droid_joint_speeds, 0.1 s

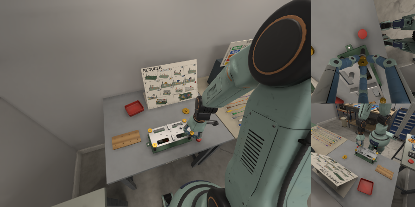R joints 11 18 136 2 22 -149, 325 -62 88, 0 0 -100, -72 70 0, 20, tips 0 -18 146, 15 9 146, -15 9 146. Torso joints 316. Base. Camera 46 197 715, 65 -11 -76, -17 -99 0

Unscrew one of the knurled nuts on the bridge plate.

[0.00, 0.01, 0.00, 0.02, -0.01, 1.25, 0.83, 0.000, -0.026, 0.001, 0.023, 0.011, 0.002, -0.022, 0.010, 0.001, 0.000, 0.000, 0.000, 0.00]
